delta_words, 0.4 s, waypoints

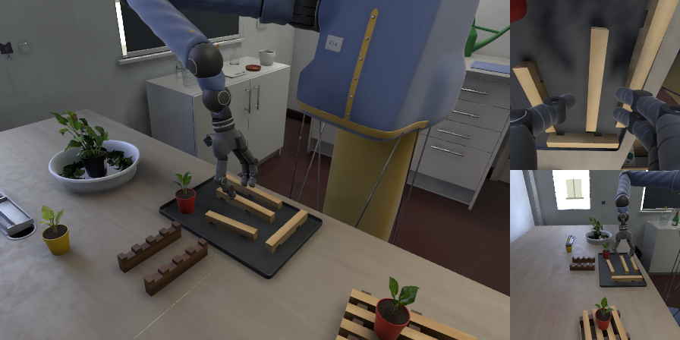R -21 550 838, 26 96 -14, 59 -4 81, 51, tips 0 -37 176, 15 36 178, -15 36 178. Camera 626, 2 51 86, 100 -4 0

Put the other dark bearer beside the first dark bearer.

R down 10 tipaway 0 close 1t500501500i500500500m500500500
